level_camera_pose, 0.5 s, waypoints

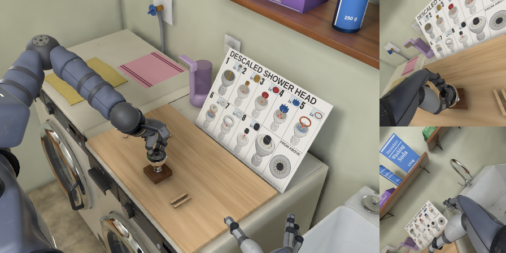R 134 615 454, -8 10 99, 100 7 7, 96, tips 15 -12 123, 21 106 124, 4 106 125, -13 107 122, -28 104 102. L -97 809 849, 0 100 -1, -46 0 -89, 26, tips 15 -26 125, 24 -68 125, 6 -68 125, -10 -40 66, -22 -40 60. Camera 930, 0 64 76, 100 0 0
R533654363492510599600507507096t500500500i500500500m500500500r500500500l500500500 L476702462500600499454500411026t500500500i500500500m500500500r500500500l500500500

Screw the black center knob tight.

L476702462500600499544499410027t499500500
